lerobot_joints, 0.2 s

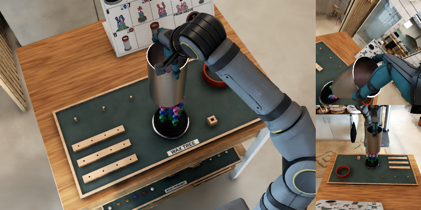R joints -108 -33 -68 75 -51 81 26, 505 9 363, 0 0 -100, 100 0 0, 81, tips 12 -11 102, 18 96 99, 3 96 101. Torso joints 530. Base. Camera 103 209 968, 43 -19 -88, -41 -91 -1
{"j1.pos": -108.3, "j2.pos": -33.4, "j3.pos": -67.7, "j4.pos": 74.6, "j5.pos": -51.4, "j6.pos": 80.9, "j7.pos": 25.9, "grip.pos": 100, "thumb_x.pos": 12.3, "thumb_y.pos": -10.8, "thumb_z.pos": 102.2, "index_x.pos": 18.4, "index_y.pos": 96.5, "index_z.pos": 98.6, "middle_x.pos": 3.1, "middle_y.pos": 96.4, "middle_z.pos": 101.4, "t1.pos": 529.9, "forward.pos": 0.0, "left.pos": 0.0, "turn_left.pos": 0.0}

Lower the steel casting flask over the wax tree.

{"j1.pos": -100.9, "j2.pos": -34.7, "j3.pos": -61.9, "j4.pos": 79.1, "j5.pos": -51.5, "j6.pos": 81.1, "j7.pos": 26.9, "grip.pos": 98, "thumb_x.pos": 11.8, "thumb_y.pos": 12.7, "thumb_z.pos": 104.8, "index_x.pos": 17.1, "index_y.pos": 82.7, "index_z.pos": 102.9, "middle_x.pos": 3.7, "middle_y.pos": 84.2, "middle_z.pos": 103.0, "t1.pos": 530.3, "forward.pos": 0.0, "left.pos": 0.1, "turn_left.pos": 0.0}
